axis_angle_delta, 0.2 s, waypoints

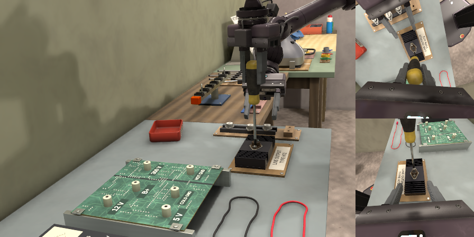R 429 -155 89, 11 78 -62, 99 -14 0, 60. L 442 -59 206, 0 0 -100, -81 58 0, 31. Base. Camera 421 832 397, 21 -93 -30, -98 -20 -8

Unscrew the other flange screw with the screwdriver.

right position: 0.0 0.0 0.0; rotation: -0.15 -0.87 0.46 0.2
left position: 0.0 0.0 0.0; rotation: -0.01 -0.01 -1.00 29.0; gripper: 0.0
base: 0.0 0.0 0.0
